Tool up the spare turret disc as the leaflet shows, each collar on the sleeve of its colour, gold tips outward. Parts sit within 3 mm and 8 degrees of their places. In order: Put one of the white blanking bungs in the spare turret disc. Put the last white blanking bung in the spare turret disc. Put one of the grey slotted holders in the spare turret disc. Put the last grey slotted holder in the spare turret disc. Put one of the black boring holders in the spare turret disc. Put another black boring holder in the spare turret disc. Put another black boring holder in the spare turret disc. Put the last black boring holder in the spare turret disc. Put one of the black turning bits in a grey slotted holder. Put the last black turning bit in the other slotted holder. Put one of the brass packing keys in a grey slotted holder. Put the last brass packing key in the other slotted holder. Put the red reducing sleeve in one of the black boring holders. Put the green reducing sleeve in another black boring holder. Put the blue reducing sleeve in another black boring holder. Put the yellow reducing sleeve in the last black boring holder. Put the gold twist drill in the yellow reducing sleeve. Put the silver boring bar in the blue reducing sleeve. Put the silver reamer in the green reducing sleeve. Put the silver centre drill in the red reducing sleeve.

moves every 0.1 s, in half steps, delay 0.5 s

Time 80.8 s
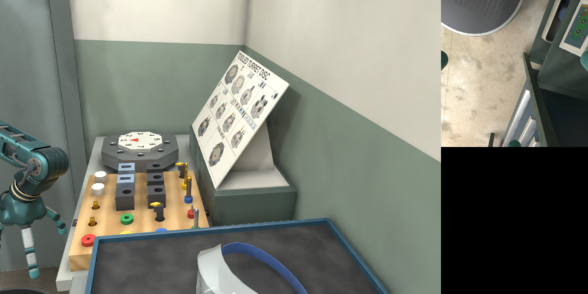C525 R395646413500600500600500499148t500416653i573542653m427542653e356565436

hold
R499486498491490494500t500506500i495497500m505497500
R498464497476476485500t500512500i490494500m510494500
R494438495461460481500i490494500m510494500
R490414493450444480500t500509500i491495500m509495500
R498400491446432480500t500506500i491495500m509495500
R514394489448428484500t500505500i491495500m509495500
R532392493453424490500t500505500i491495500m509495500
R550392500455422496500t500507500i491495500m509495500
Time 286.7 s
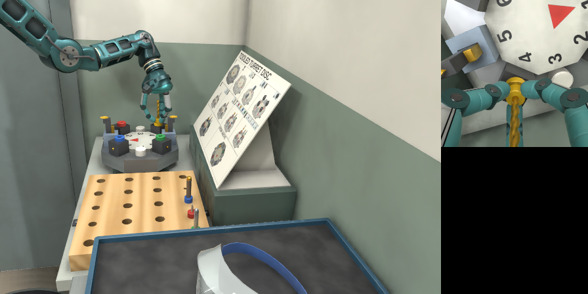C525 R453600525502600500423502564015t500485652i514508652m485508652e395545486

R500442497i503502501m497502501
R510428487501500502500
R525422469501500504500
R546440441500500507500
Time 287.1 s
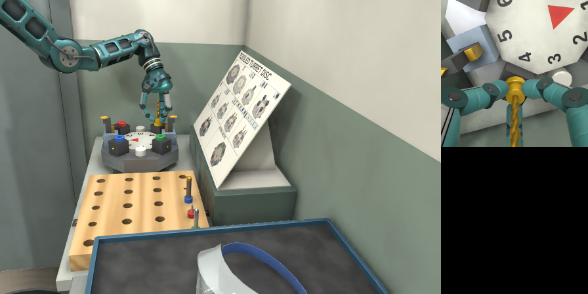C525 R453600525502600500422502563020t500483653i516509652m484509653e395545486

R565468412502498509500
R571488398503498508500
R568498390504498505500
R560500386502498503500
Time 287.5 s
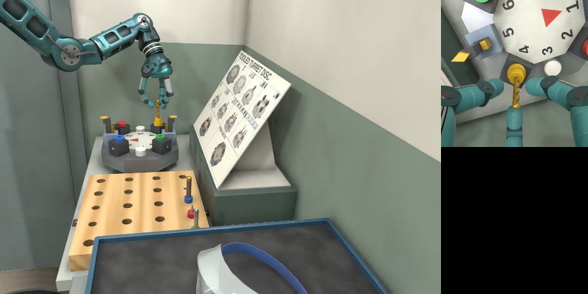C525 R454585524502600500422501563029t500477653i520511652m480511653e397544487

R553500386
R546500384501500502500
R539502381
R536508381
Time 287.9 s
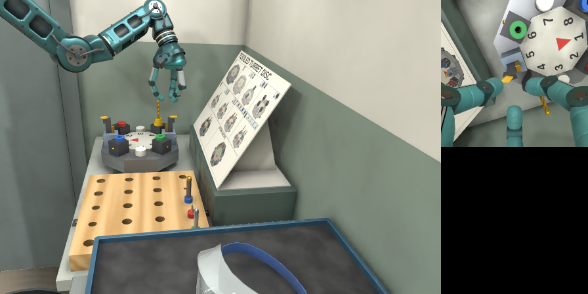C525 R466577507496600502422496562029t500477653i520511652m480512653e405543479

R531518380499500498500
R525534382496500495500
R521550390495502494500
R516572404495504494500
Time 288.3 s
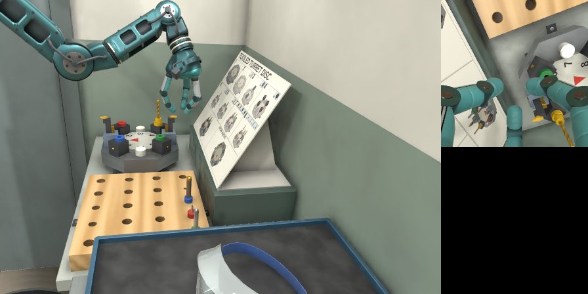C525 R477577482494600504421493561029t500477653i520511652m480512653e411544466

R512588419495506494500
R508600444498506494500
R505602466498504494500
R502586486
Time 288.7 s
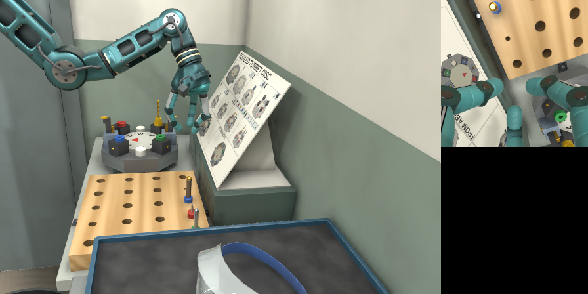C525 R483579459494600504421493561029t500477653i520511652m480512653e412547453

R500568497
R498554501
R498540501
R498522501
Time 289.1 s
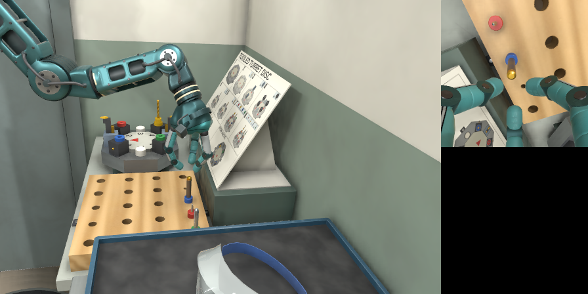C525 R486599437498600501423498564029t500477653i520511652m480512653e408551445

R501508502
hold
hold
hold
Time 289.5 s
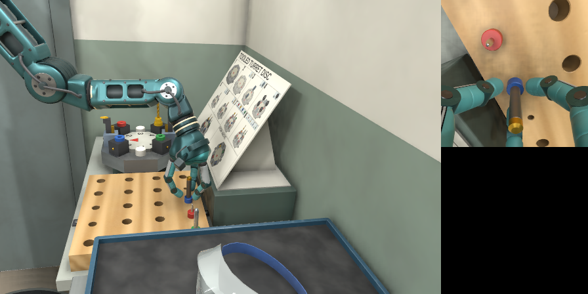C525 R486615435500600500424499565029t500477653i520511652m480512653e407552444

hold
R498500501
hold
hold
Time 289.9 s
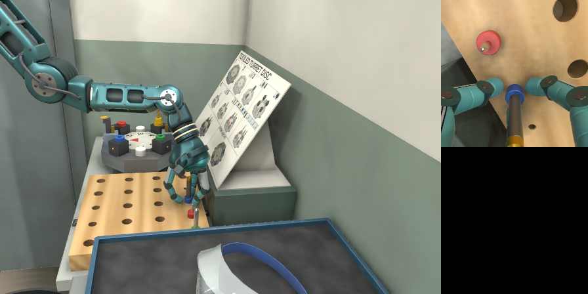C525 R486618435500600500424500565029t500477653i520511652m480512653e407551445

hold
Rt500506500i496498500m505497500
hold
Ri496498500m505497500
Rt500506500i496497500m505497500
Rt500500499i496498500m505497500
Ri498499500m501499499
Rt500506497i494496497m507496496
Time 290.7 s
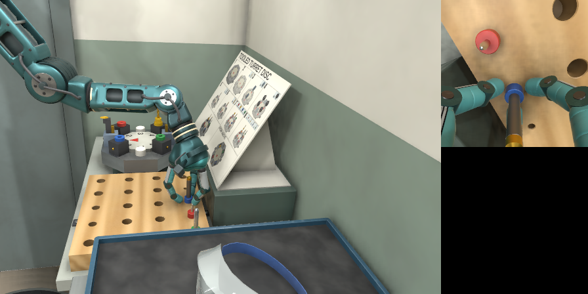C525 R486618436500600500424500565025t500480653i518511652m482511653e407552445

Rt500512495i488493493m513492492
Rt500515494i484490490m518490490
Rm517490490
R500488500
R500472500
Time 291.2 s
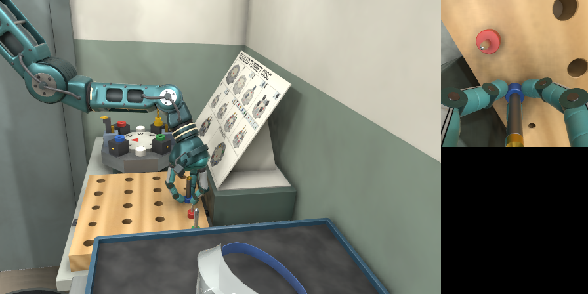C525 R486618436500600500424500565019t500482652i515509653m485509654e407552445

R498460501
R498456501
R500468500
R500484500
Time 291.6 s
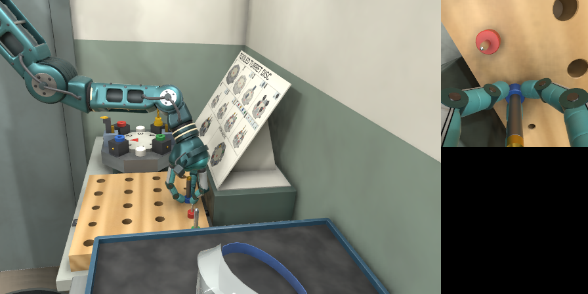C525 R486618436500600500424500565015t500485652i514508652m486508653e407552445

hold
hold
hold
R498470504
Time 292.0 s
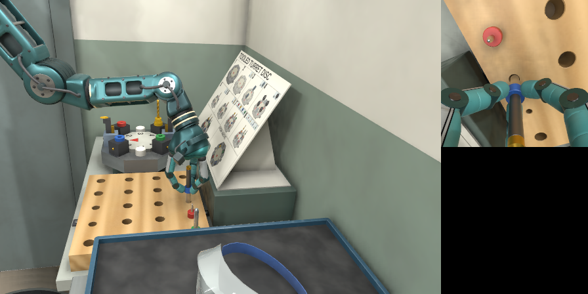C525 R486611436500600500424500565015t500485652i514508652m486508653e406552445

R494438512500498500500
R482418536501494502500
R468414561500492503500
R452430583500490503500
R440454597501490502500
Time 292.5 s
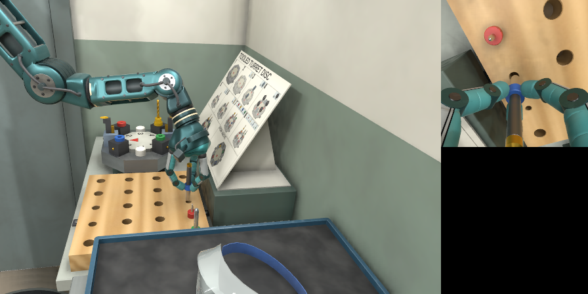C525 R486609436500600500424500565015t500485652i514508652m486508653e406552445

R429476600500490500500
R423488597500490500500
R415498593500490500500
R407500586500490500500
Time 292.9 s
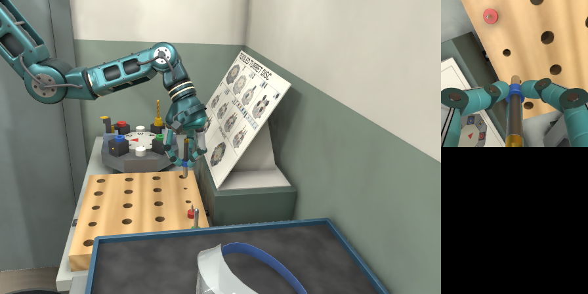C525 R482593443500600500421500562015t500485652i514508652m486508653e405553448

R401500578500490500500
R395500570501492502500
R390502559501492502500
R391504548501492502500
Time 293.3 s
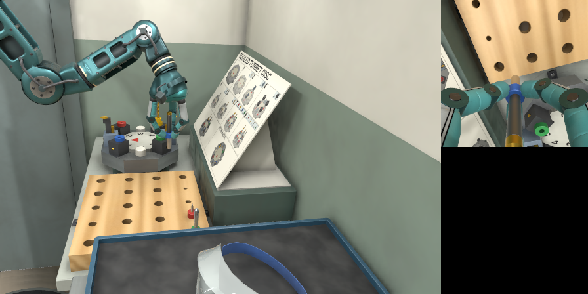C525 R468586464501600500417500556015t500485652i514508652m486508653e396557455

R420518529501494502500
R454532514
R482524506
R497508502
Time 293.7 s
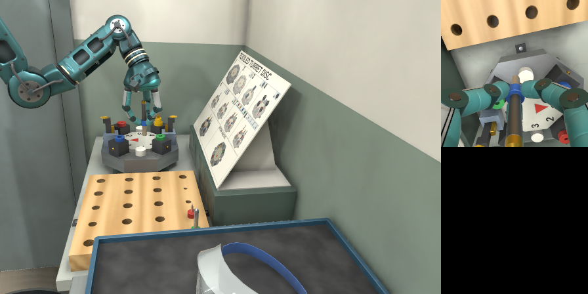C525 R447586482502600500413501550015t500485652i514508652m486508653e383561459

R500502500500498500500
hold
hold
hold
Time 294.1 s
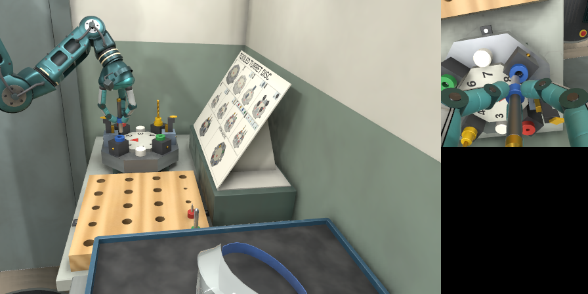C525 R430589490502600501411501546015t500485652i514508652m486508653e373564457

R500502500
R502508499
R502512499
R500512500
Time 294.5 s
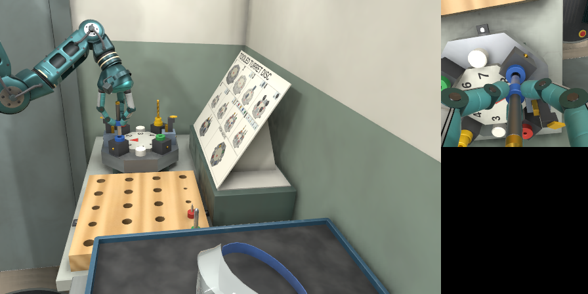C525 R430591490502600501411501545015t500485652i514508652m486508653e372565456

R498510501
R500510500t500512494i484490490
R500510500
R500510500
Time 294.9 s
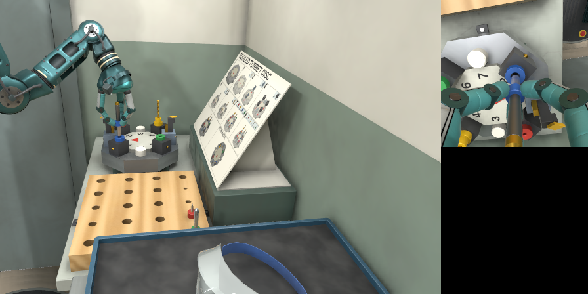C525 R430592490502600501411501545015t500485652i514508652m486508653e372565456

R500510500
R500510500
R500510500
R499510498
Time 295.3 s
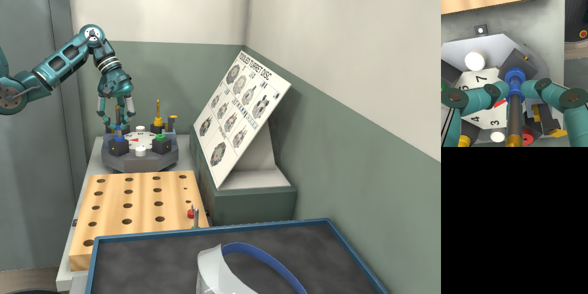C525 R430594490502600501411501545015t500485652i514508652m486508653e371565455

R499510498
R500510500
R500510500
R500510500
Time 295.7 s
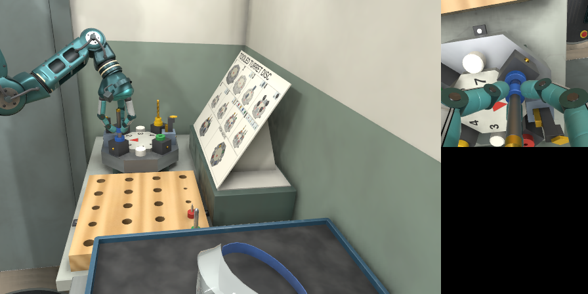C525 R430596490502600501411501545015t500485652i514508652m486508653e370565455

hold
hold
Rt500509496i488493493m513492493
R500500500500498500500t500503499i496497498m505497498
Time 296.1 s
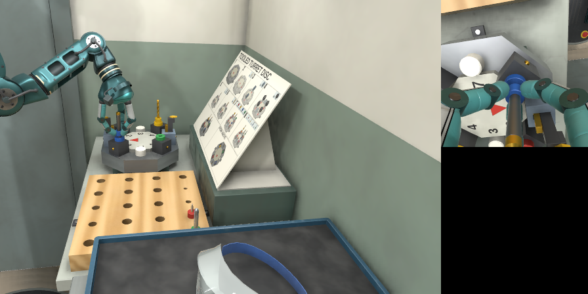C525 R430599490502600501411501545015t500485652i514508652m486508653e369565454

Rt500499500i501500500m499500500
R500498500t500499500m499501500
R500480500t500498500i501501500m498501500
R500460500t500498500i502501500
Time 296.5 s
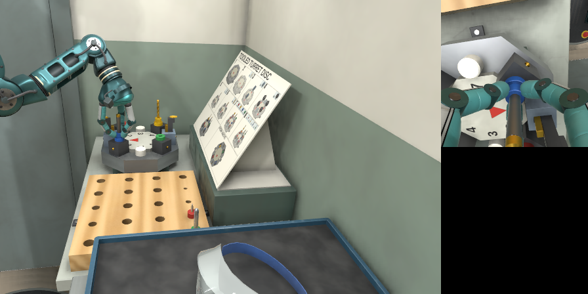C525 R430600490502600501411501545015t500485652i514508652m486508653e369565454

R500448500t500495500i505503500m495503500
R503444500i504502500
R515430496t500496500
R533422491500498503500
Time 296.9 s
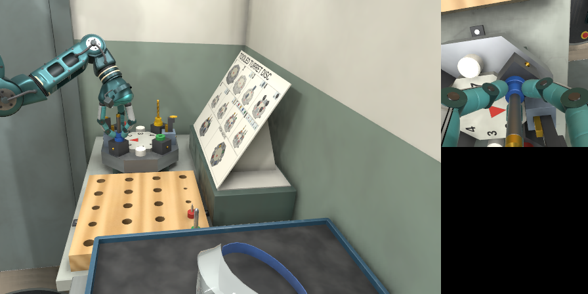C525 R429600490501600501410501544019t500483653i516509652m484509653e369565454

R565442474499496506500m500500499
R593470454498496507500
R604490438496496505500
R602498429498496504500
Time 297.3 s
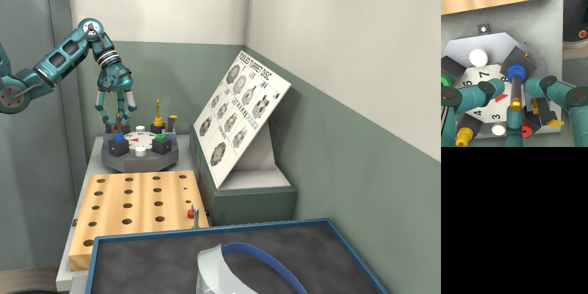C525 R430590490502600501410501544027t500479653i519511652m481511653e372564457

R595500420498498504500
R590500413498498501500
R582500409498498501500
R576500404501498502500
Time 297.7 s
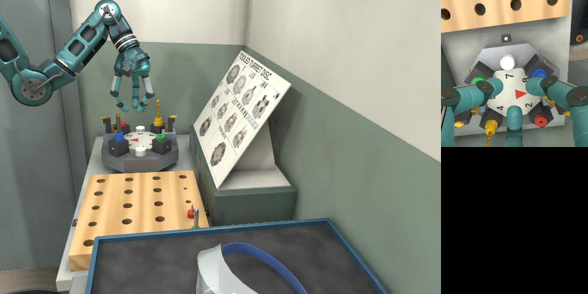C525 R442577484498600500410498543030t500477653i520511652m480512652e385560461

R568502397501500502500
R562506392
R556514391502502499500
R549522392
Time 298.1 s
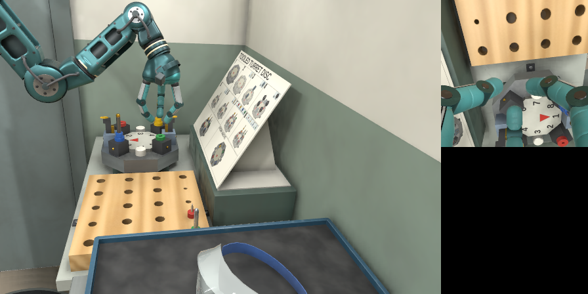C525 R465577464494600499409495540030t500477653i520512652m480511652e398556457

R543534393501504494500
R538548397500506493500
R533566403500506493500
R528582417498506491500
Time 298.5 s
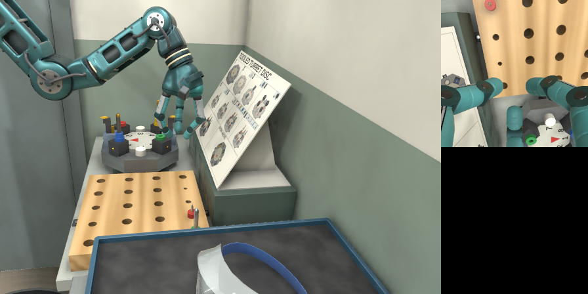C525 R478578444492600499409493540030t500477653i520512652m480512652e409550447

R519596439498506491500
R513602458498506491500
R507590480
R504572495
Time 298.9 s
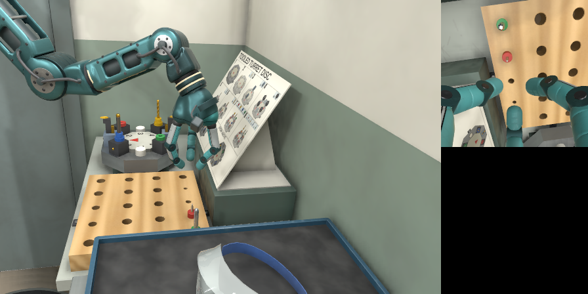C525 R487585420494600501410494543030t500477653i520512652m480512652e413547436

R501556502
R500544503
R500524503
hold
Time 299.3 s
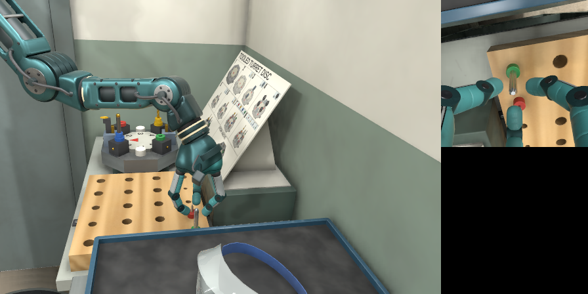C525 R492606405499600501412499547030t500477653i520512652m480512652e413546429

hold
hold
Rt500505500i496498500m504498500
hold
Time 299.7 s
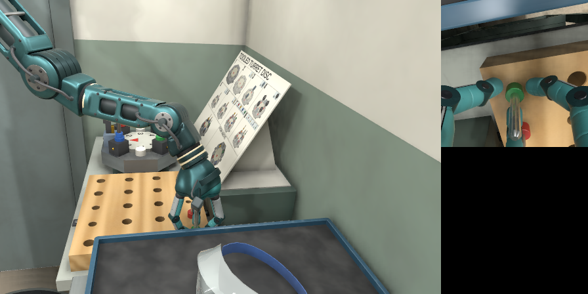C525 R492618405499600500412499547030t500477653i520512652m480512652e415544429

Rt500505500i496498500
Rt500505500i496497500m504498500
Rt500505500i496497500m504498500
Rt500501500i499500500m504498500
Rt500502499i498499499m501500500
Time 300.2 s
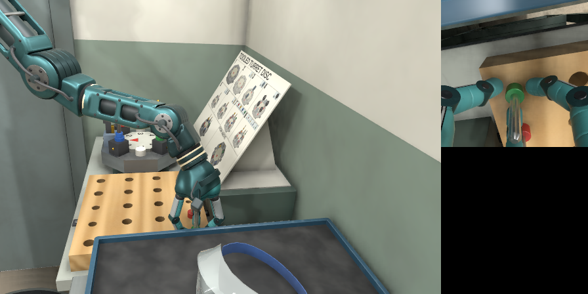C525 R493618405500600500412500547028t500477653i520511652m480511652e415544429

R500502500t500507497i492495496m506496497
Rt500512495i486492493m511493494
Rm511494494
R500490500t500510495
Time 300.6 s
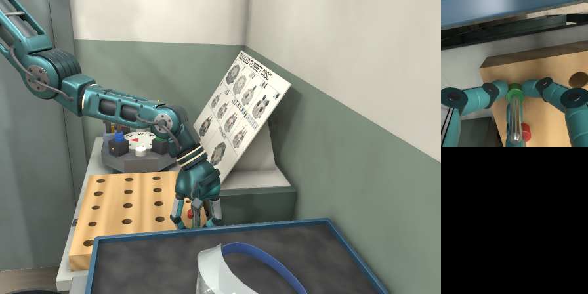C525 R493618405500600500412500547018t500483653i516509653m485509652e415544429

R500472500
R500460500
R500458500
R500468500t500511495i486492492m512493493
R500484500t500512494i484491491m514492492
Rt500514493i483490490m515491491
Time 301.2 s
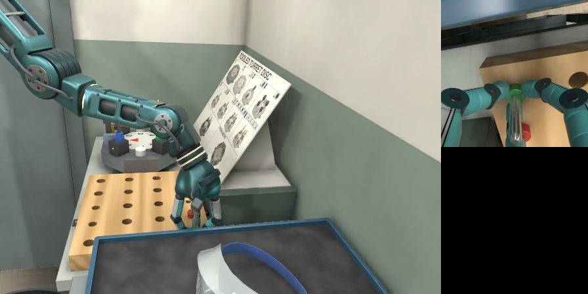C525 R492617405500600500412500547016t500484653i515509653m486508652e415544429

hold
hold
R499468506
R497434517501500502500
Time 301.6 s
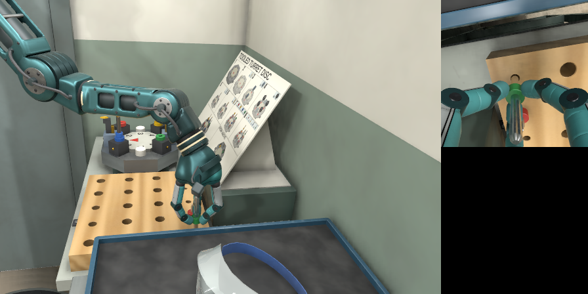C525 R493609405500600500412500547016t500485653i515509653m486508652e413546429

R495414544501498504500
R491412572500496507500
R487430600502496509500
R484454619
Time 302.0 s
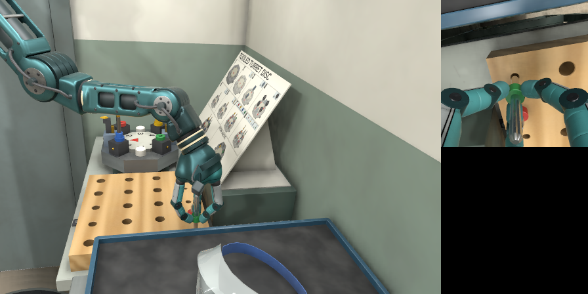C525 R493609405500600500412500547015t500485652i515508652m487508652e413546429

R478478628501498504500
R471492629501498504500
R467498627500500503500
R462498623
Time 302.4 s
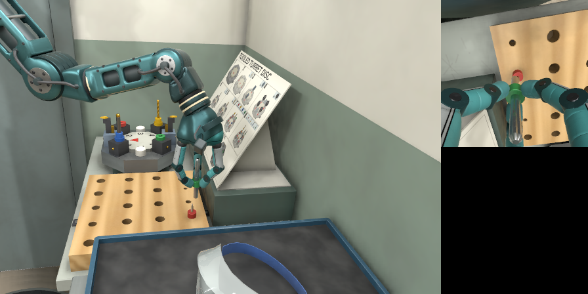C525 R491590416497600501411497545015t500485652i515508652m487508652e413546433

R453500622498502501500
R446500619500502500500
R441500616499504498500
R434500613500504497500
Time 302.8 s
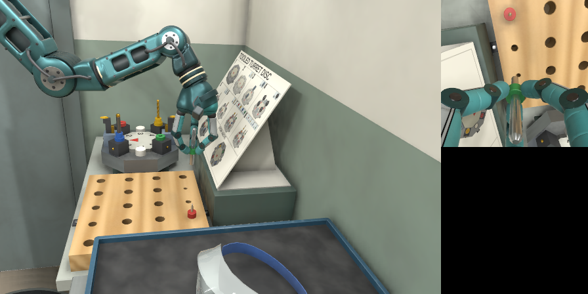C525 R487586444495600501410495544015t500485652i515508652m487508652e412548445

R427500606499504496500
R425502598499504496500
R444516569500502497500
R466530538502502499500
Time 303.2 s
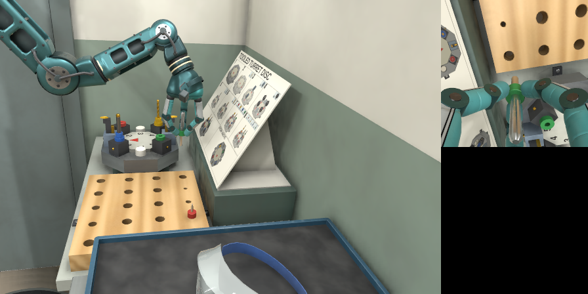C525 R478586467495600500411496545015t500485652i515508652m487508652e406551457

R486522515
R497508502
hold
hold
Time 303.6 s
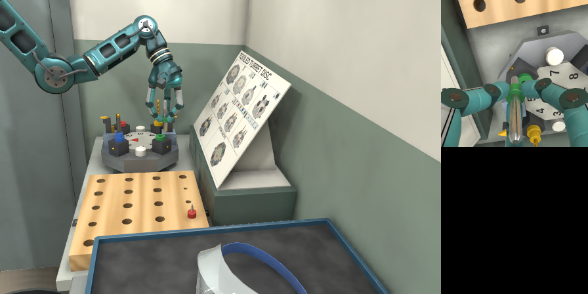C525 R462587493499600499412500548015t500485652i515508652m487508652e397553467

R498500501
R498504501
R500508500
R502510499
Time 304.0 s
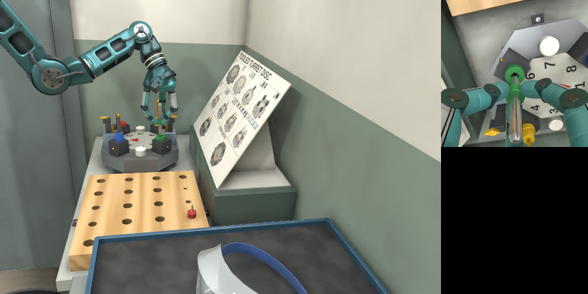C525 R459591496500600500413500549015t500485652i515508652m487508652e394555469

R502510499
R500510500
R498510501
R498512501
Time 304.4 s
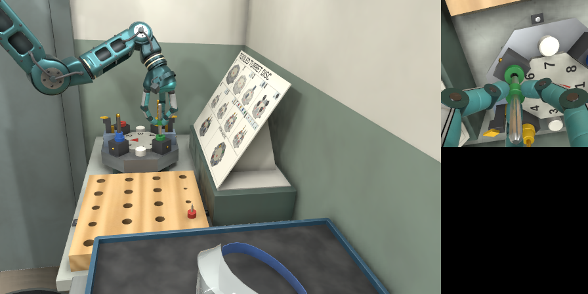C525 R459591496499600500413500549015t500485652i515508652m487508652e394555468

R500512500
R500510500
R500510500
R499510498
